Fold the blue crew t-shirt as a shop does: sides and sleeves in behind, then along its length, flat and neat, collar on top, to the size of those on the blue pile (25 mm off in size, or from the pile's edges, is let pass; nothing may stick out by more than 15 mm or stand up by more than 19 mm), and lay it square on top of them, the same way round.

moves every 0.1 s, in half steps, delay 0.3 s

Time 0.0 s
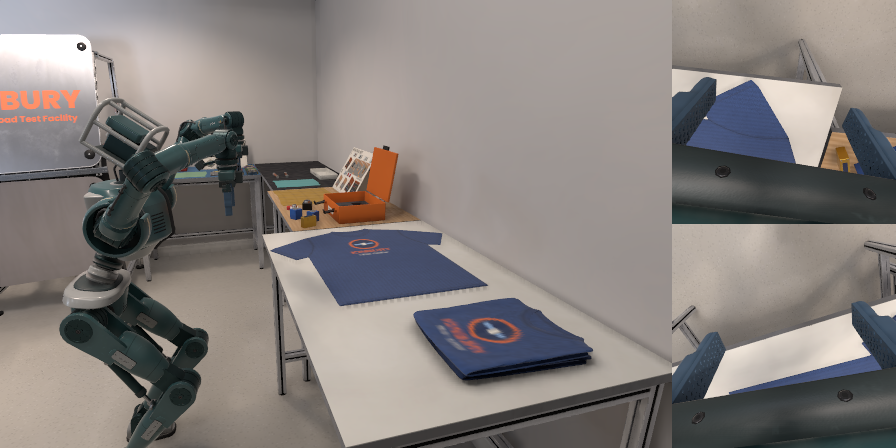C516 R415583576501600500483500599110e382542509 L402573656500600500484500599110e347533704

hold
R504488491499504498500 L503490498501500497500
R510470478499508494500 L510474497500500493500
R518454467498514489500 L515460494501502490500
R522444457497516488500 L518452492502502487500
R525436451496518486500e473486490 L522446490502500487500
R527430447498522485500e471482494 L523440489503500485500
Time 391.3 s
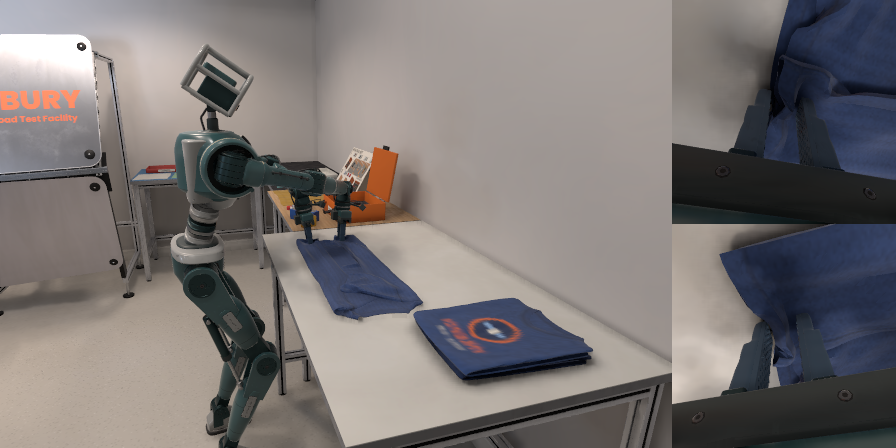C516 R503643677495599490529492405020e478570615 L470642668516599496528492404024e423572733

R499502503501500502497
L499504503500500500497
R500504500500500500497
R500504500 L499504503501498502497
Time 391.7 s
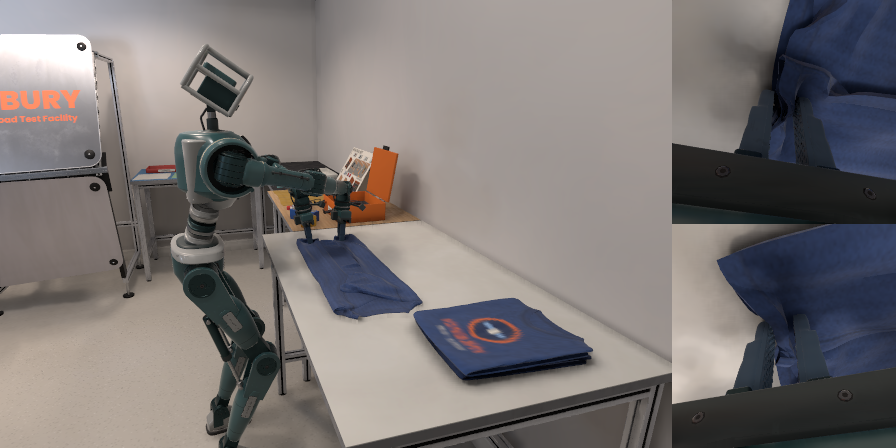C516 R503643677495599490529492405016e478570615 L470642668516599496528492404019e423572733

R500504500500500500497
L499504503500500500497
R501504502500500500497
L498504501503500501497
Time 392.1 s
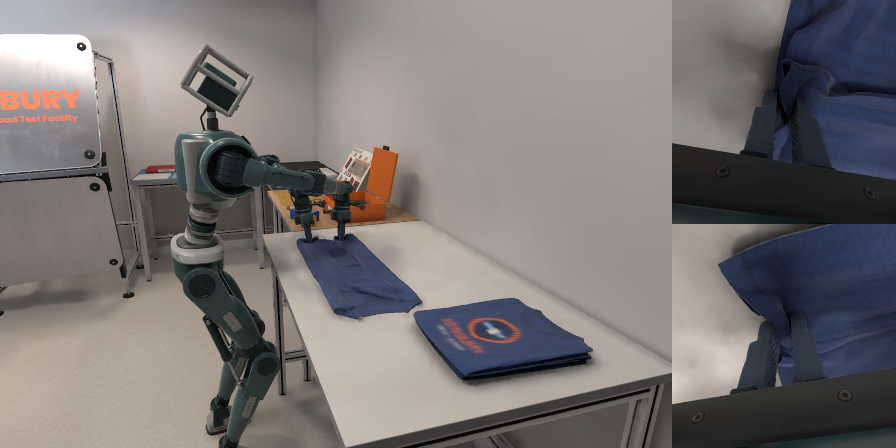C516 R503643677495599490529492405014e478570615 L470642669516599496528492404014e422572733

R500504500
L500504500500500500497
hold
hold
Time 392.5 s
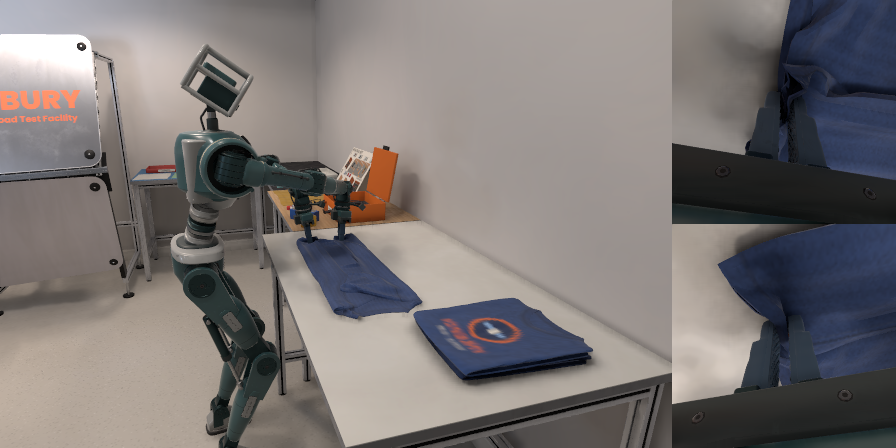C516 R503642677495599490529492405010e478570615 L470642669516599497528492404009e423572733

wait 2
L500506500
R501504497
L500506500501500502507
hold
R502506499
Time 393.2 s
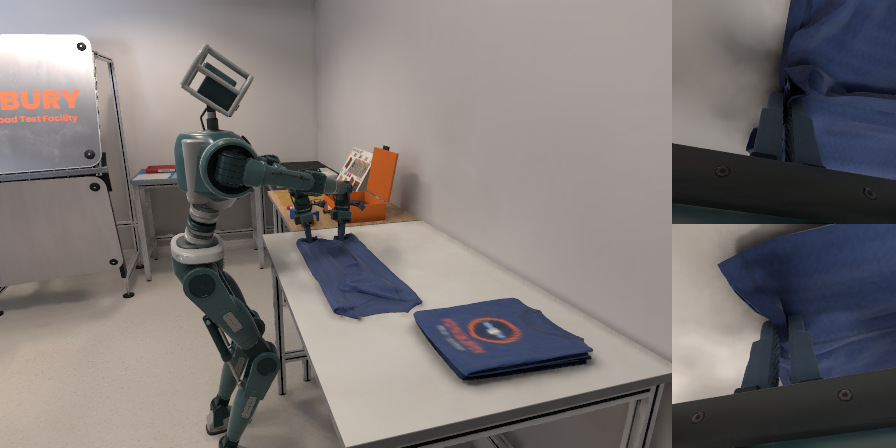C516 R503642677495599490529492405010e478570615 L470642668516599496528492404005e422572733

L502506499
hold
R501506497
L499506498
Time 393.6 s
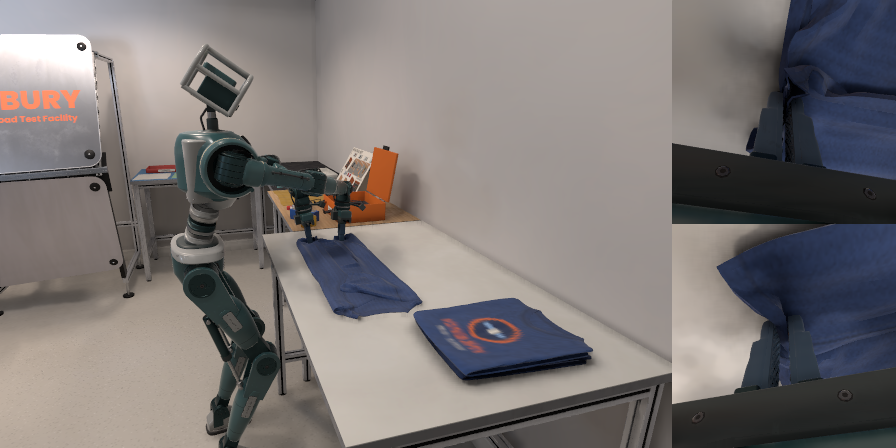C516 R503643677495599490529492405010e478570614 L470642668516599497528492404005e423572733

R502506496
L501508497
hold
hold
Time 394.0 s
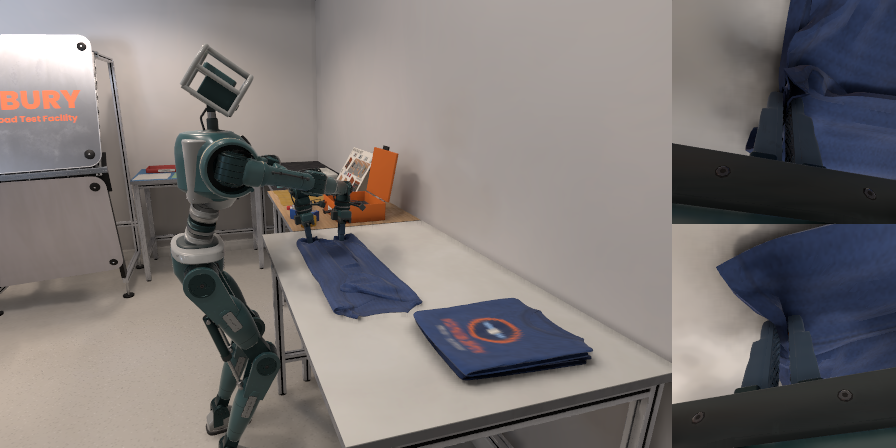C516 R503643677495599490529492405010e479570614 L470642668516599497528492404005e423572732

hold
R501506497501500502495 L499508498500500500490
R501506497501500502495
hold
hold
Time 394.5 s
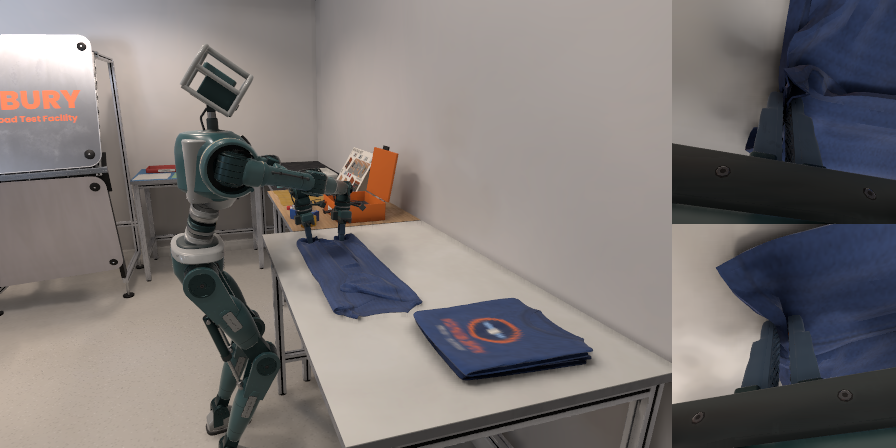C516 R503642676495599490529492405010e479570614 L471642668516599497528492404005e423572732

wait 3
R502498499 L499498498
R502488496 L500488496
R502480492500502500490 L503478494501500502500
R502474492 L504472491
R503470489503500501500 L503470489
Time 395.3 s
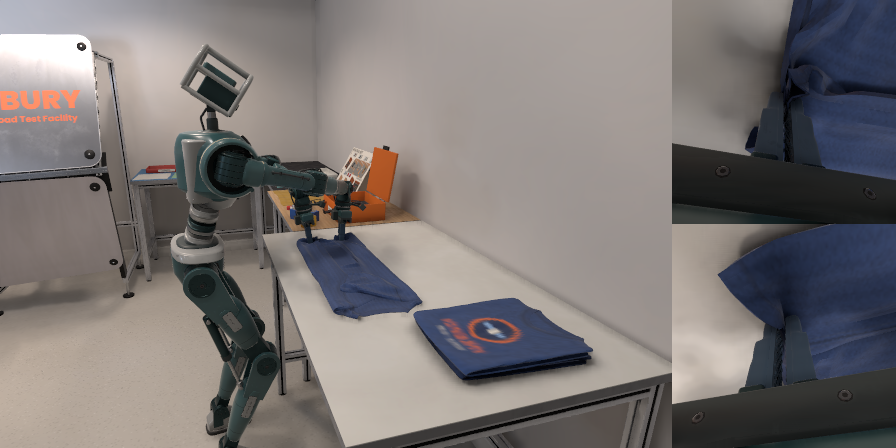C516 R503641676495599491529493405005e480569612 L470642668516599497528492404004e423572732

R503466489 L503468489503500501500e517478493
R505462485503500501500 L505464485
R505460481 L505460481503500501500
R507456475504500502500 L507454475503498501500
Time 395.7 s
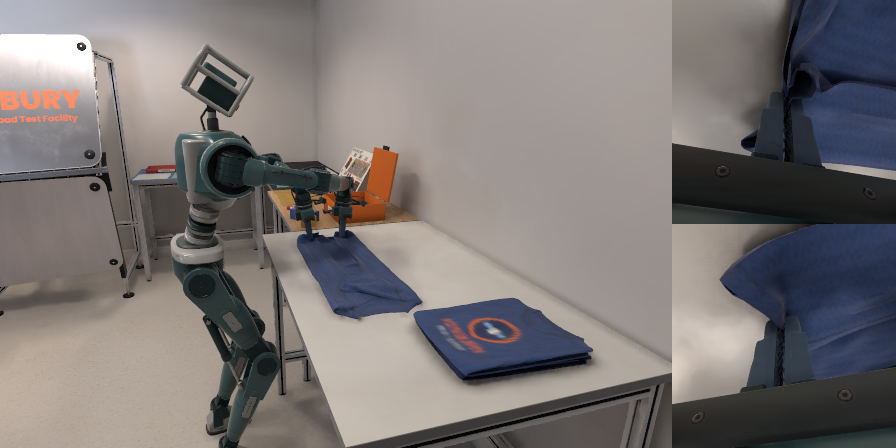C516 R504637674495599492529494404004e483567609 L471636666515599497528493404004e425570732

R507452473 L507450473505498501500
R510448469504500502500 L509448467
R509448467504500502500 L509448464504500502500
R509448464504500502500 L509450464505500501500
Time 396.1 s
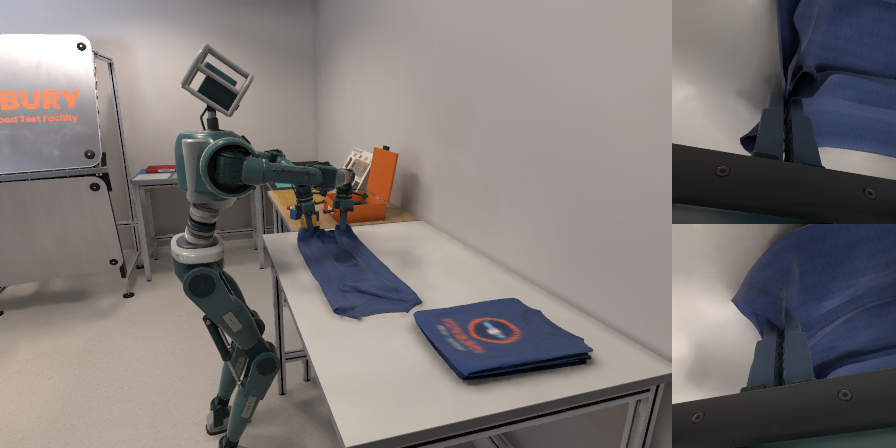C516 R505628670494600494529496404004e489562602 L472628662515599499528495404004e430565729

R511452463504500502500 L509450464
R511454463 L509454464503500501500
R509456464503500501500 L511456463504500502500
R511456463504502500500 L510458462505500501500
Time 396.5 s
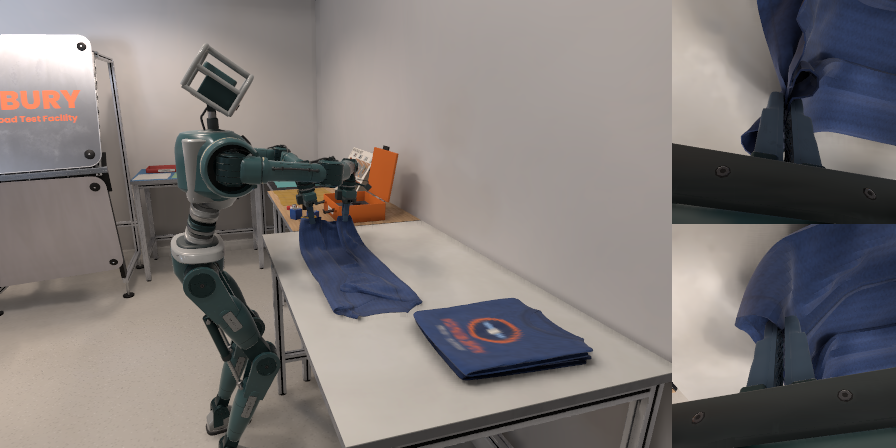C516 R507616663493600497529499404004e493557592 L474616655514599503529499404004e437560722

R512458461504502502500 L512456461
R511458459504500502500 L514458460503498501500
R511458459504500502500 L513458458504500502500
R512460456504500502500 L512460456505500501500
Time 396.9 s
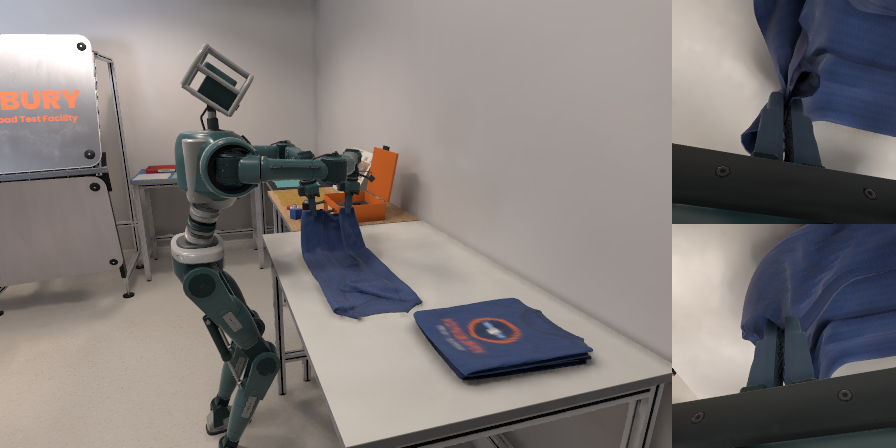C516 R509606655492600500529502404004e496552582 L476606647513599506529502404004e444555714

R513460455503500501500 L513462455504500500500
R513462455503500501500 L513460455504500500500
R513466458504500502500 L513464458e515462450
R507478473 L509478472503500501500e507466468
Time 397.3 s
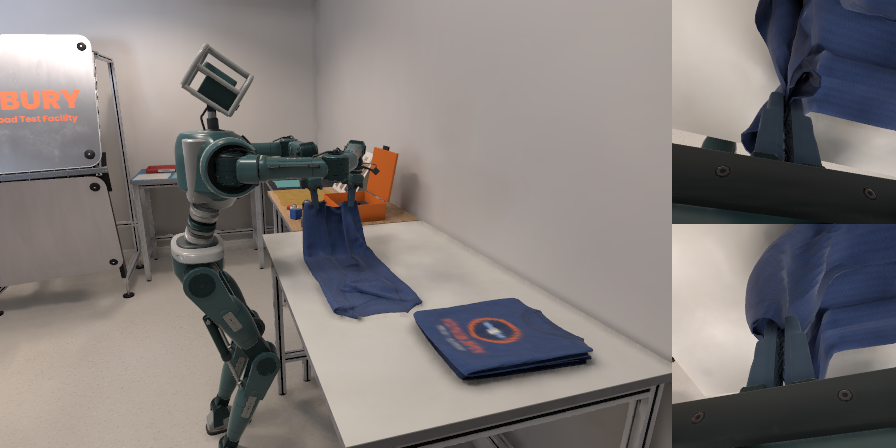C516 R512596645491600503528506404004e498548569 L479596637512599510529506404004e450548701

hold
hold
hold
hold
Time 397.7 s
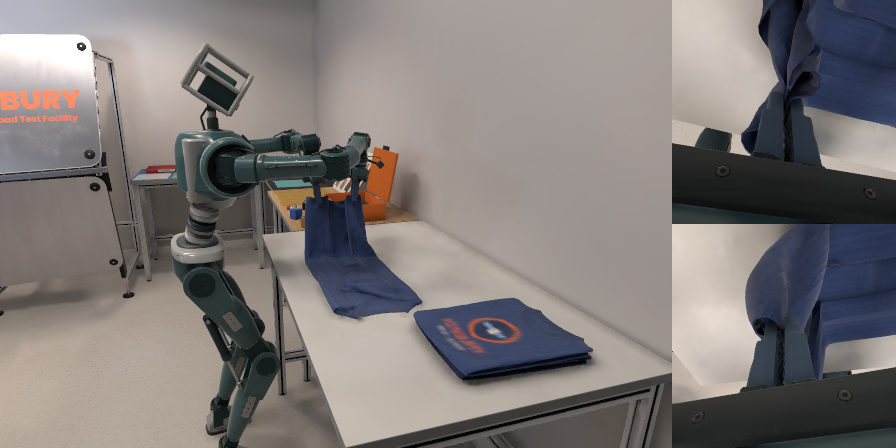C516 R515590638490599506528508404004e498546563 L481590629511599512529508405004e452542694

hold
hold
hold
hold
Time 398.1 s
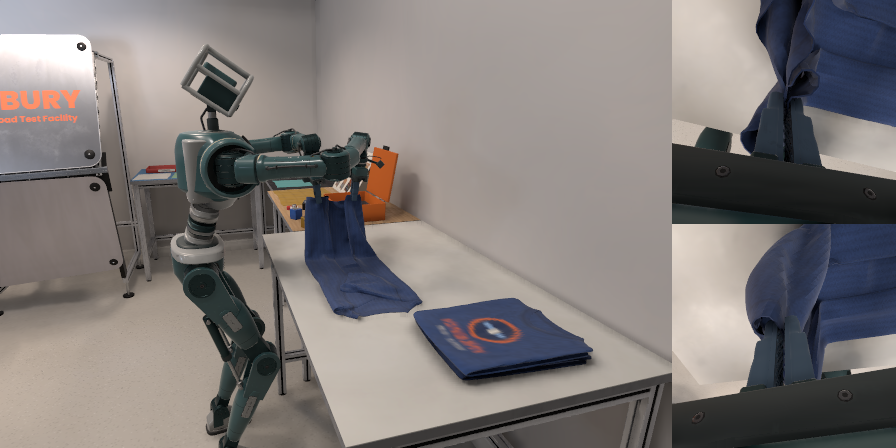C516 R514590638490599505528508404004e498546564 L481590629511599512529508405004e452542694

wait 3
B500498500
B499494500
B499490500
R501500497 B498486500
B498482500
B498479500
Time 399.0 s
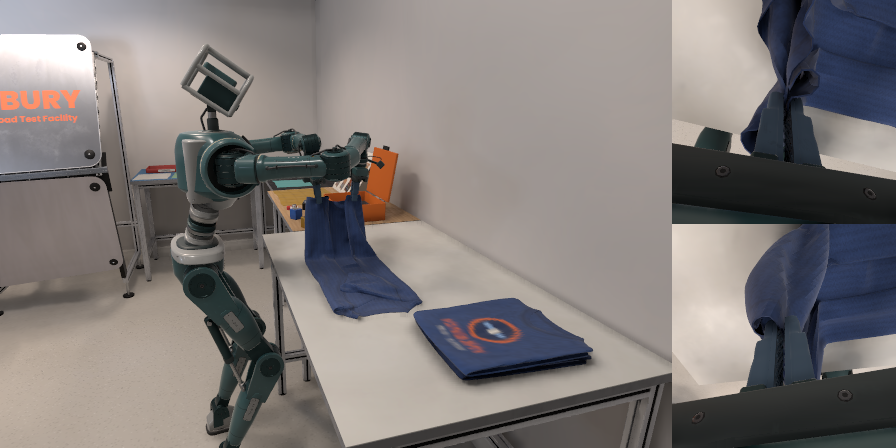C516 R515590637490599505528508404004e498547563 L481590629511599512529508405004e452542693

B498476500
B497473499
B496470499
B496468500
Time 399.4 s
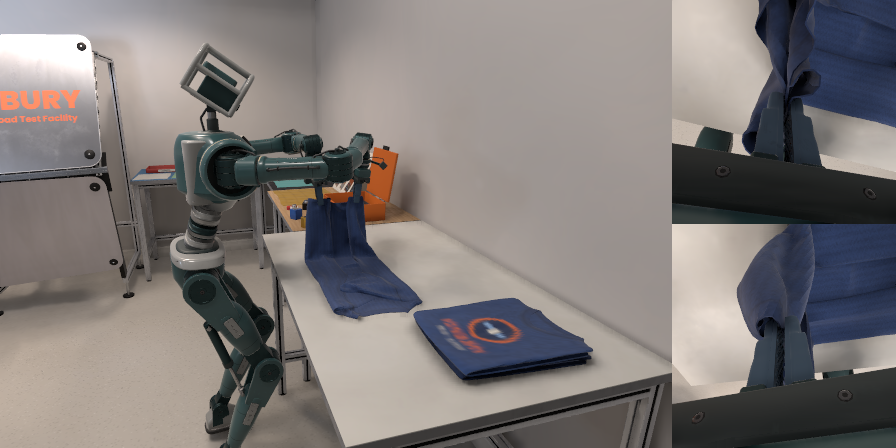C516 R517590630490599505528508404004e500547555 L483590621511599512529508405004e454542686

B497466500
B497464500
B496463500
B495462499
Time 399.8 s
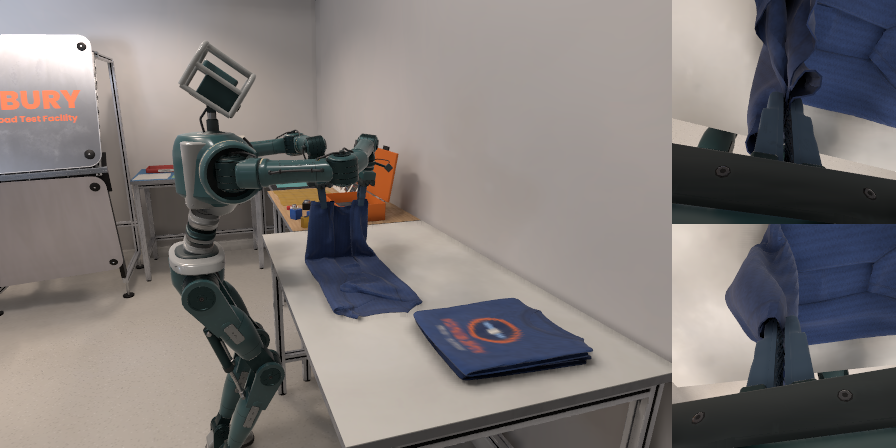C516 R520590617490599505528508404004e503547543 L487590609511599512529508405004e458542674

B495462499
B496462500
B496462500
B496462500
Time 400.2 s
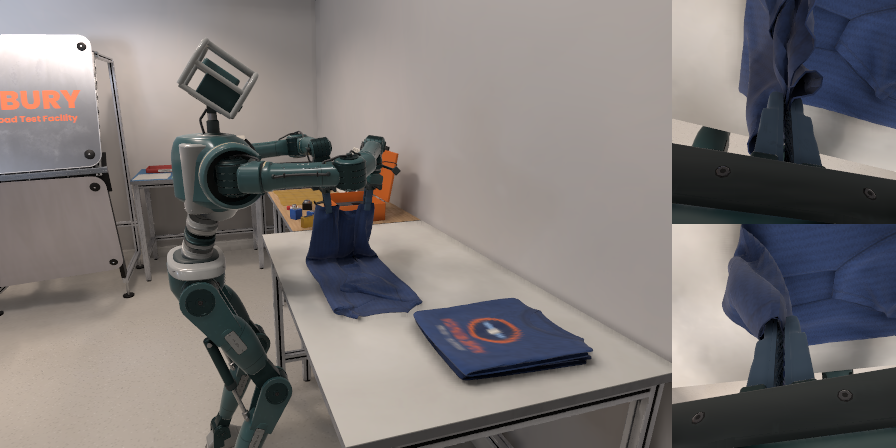C516 R525590599490599505528508404004e508547523 L492590591511599512528508404004e463542654

B496464499
B496466499
B497468500
B497470500
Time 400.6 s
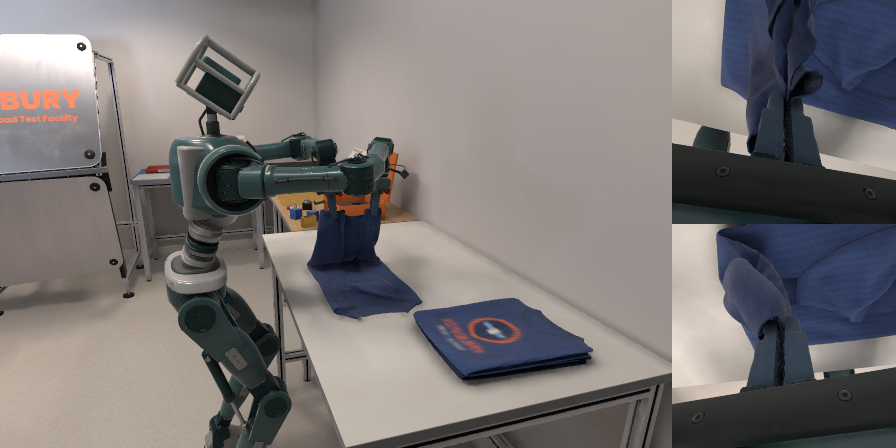C516 R529590585490599505528508404004e512547511 L496590577511599512528508404004e467542642

B497472500
B497475500
B498478500
B498482500
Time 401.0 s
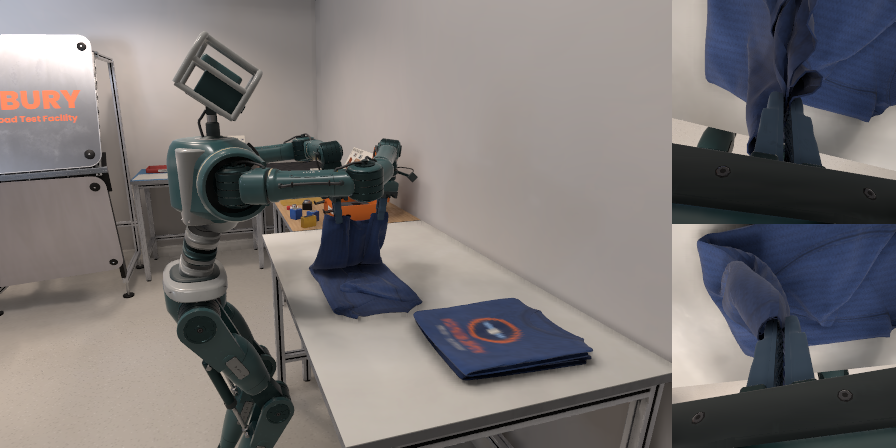C516 R533590571490599505528508404004e516547497 L500590563511599512528508404004e471542628

B498486500
B499490500
B499493500
hold
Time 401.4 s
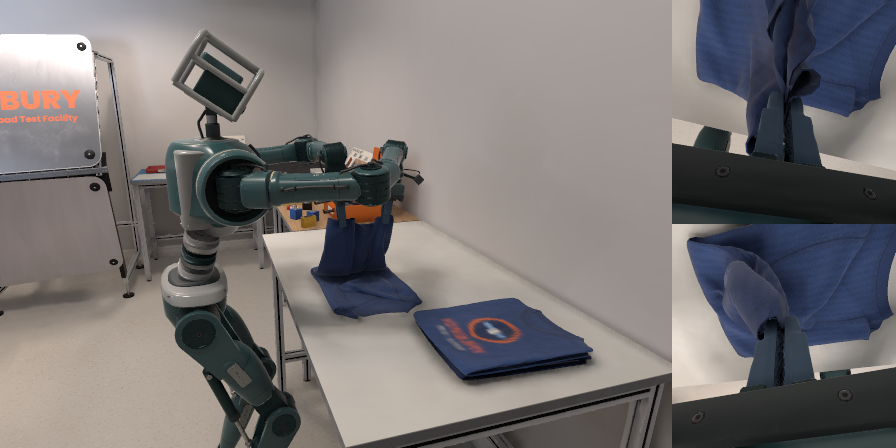C516 R536590562490599505528508404004e518547488 L502590553511599512528508404004e473542618

hold
hold
hold
hold
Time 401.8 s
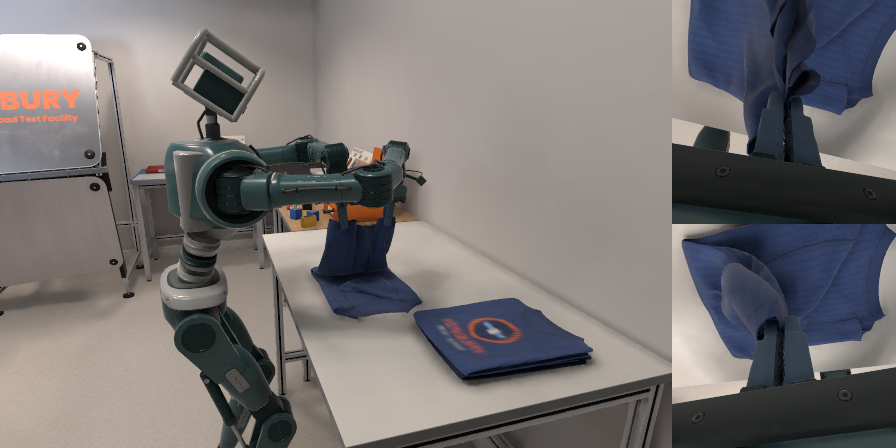C516 R536590558490599505528508404004e519547484 L503590550511599512528508404004e474542615

hold
hold
hold
hold
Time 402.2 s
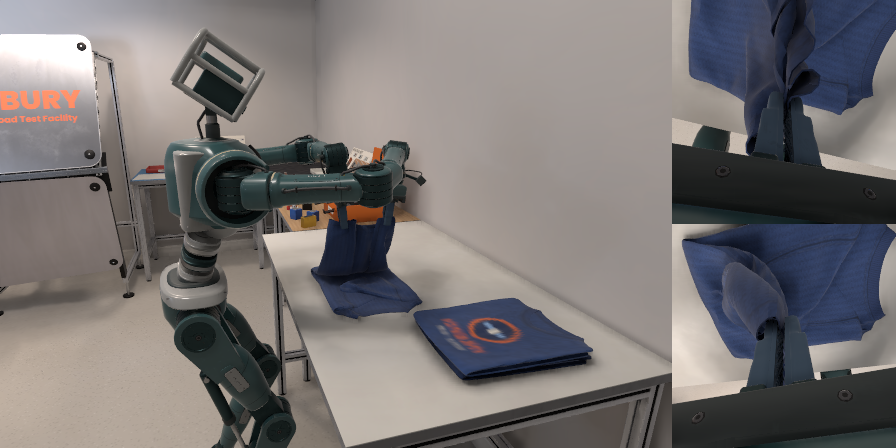C516 R536590559490599505528508404004e519547485 L503590550511599512528508404004e474542615

hold
R499500503 L499500503 B500499500
R497500506 L497500506 B500497500
R498500508 L498500508 B500496500
R498500508 L496500509 B500495500
R495500512 L495500512 B500494500
R495500515 L495500515 B500492500
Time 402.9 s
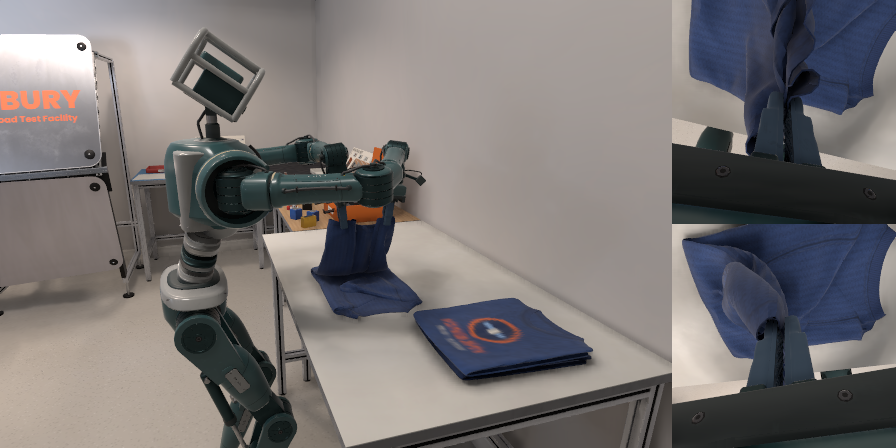C516 R536590559490599505528508404004e519547485 L503590551511599512528508404004e474542615

R496500516 L495500515 B500491500
R494500517 L496500516 B499491500
R492500518 L492500518 B499490500
R491498521 L491500521 B500489500
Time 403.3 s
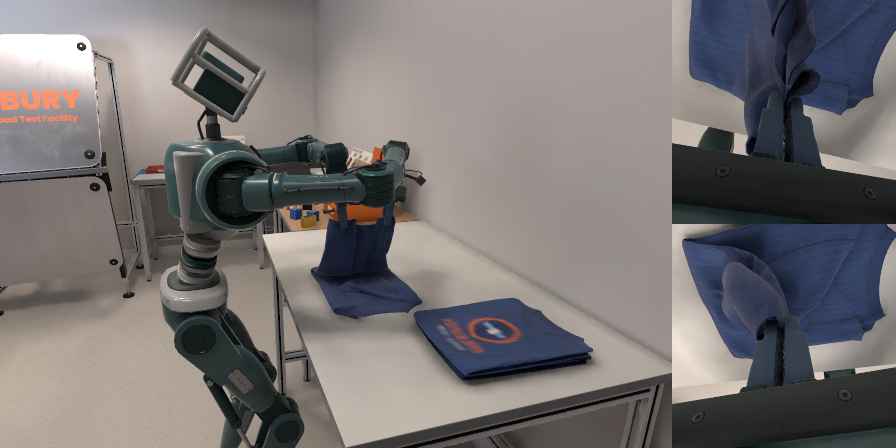C516 R536590559490599505528508404004e520546484 L503590551511599512528508404004e474542616

R492500523 L492500523 B500488500
R493500525 L493500525 B500487500
R490500527 L489498525 B499486500
R490500527 L490498527 B499486499
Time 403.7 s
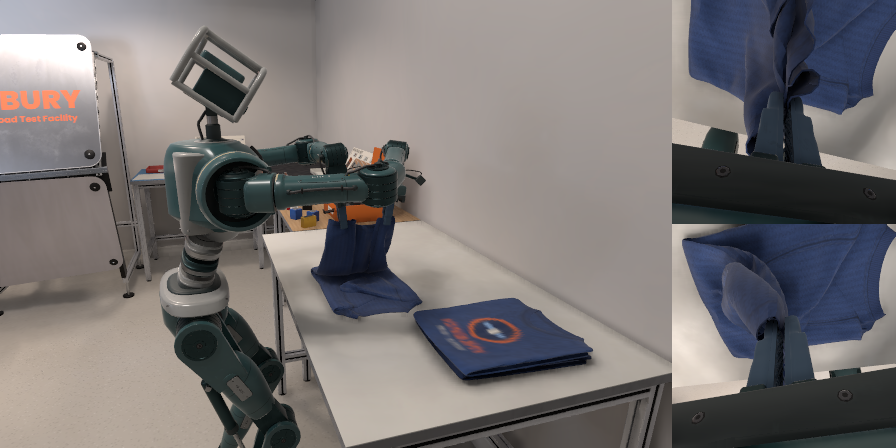C516 R536590559490599505528508404004e522546484 L503590551512599512528508404004e474543615

R490500527 L490500527 B500485499
R489500529 L489502529 B500485500
R491500528 L490502531 B500484500
R488500530 L488500530 B499484500
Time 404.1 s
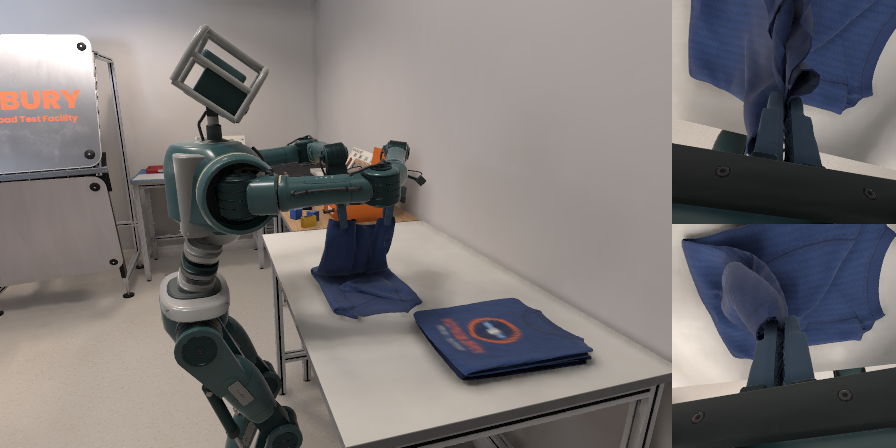C516 R536590559490599505528508404004e524546483 L503590550512599512528508404004e474543615

R489498532 L488498530 B499483500
R490500531 L489500532 B499483500
R489500532 L489500532 B500483500
R489500532 L489500532 B500483500
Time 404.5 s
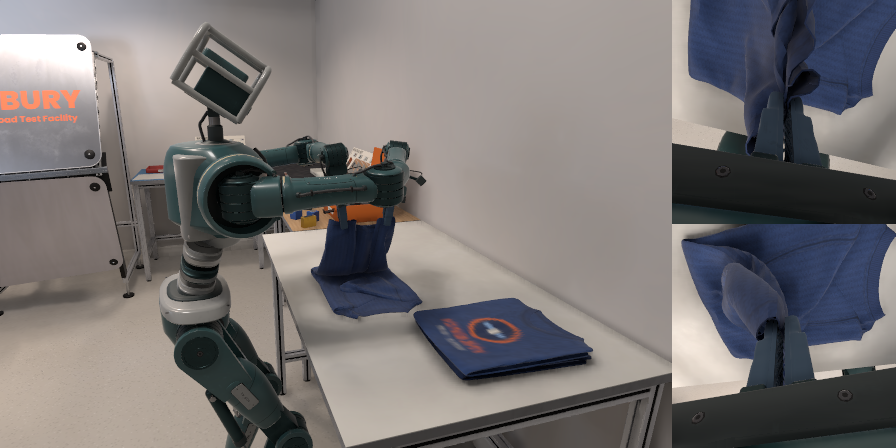C516 R536591559490599505528508404004e525546483 L503590550512599512528508404004e473543615

R489498532 L489500532 B500483500
R489500532 L489500529 B499483500
R490500531 L489500529 B499483500
R489500529 L489500532 B500484500
